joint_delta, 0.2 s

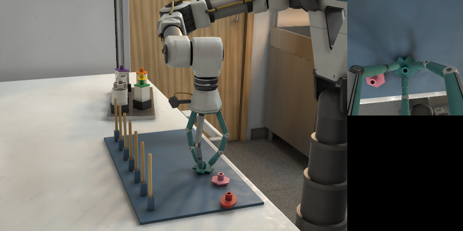R joints 75 23 -90 97 -105 86 25, 441 27 899, 0 0 -100, -64 -77 0, 27, tips 0 -20 200, 17 10 200, -17 10 200. Torso joints 430. Base. Camera 903 1022 1425, -33 -88 -34, -94 35 0

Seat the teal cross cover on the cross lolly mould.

R495499497497494494500501t500500500i500500500m500500500 B500500500
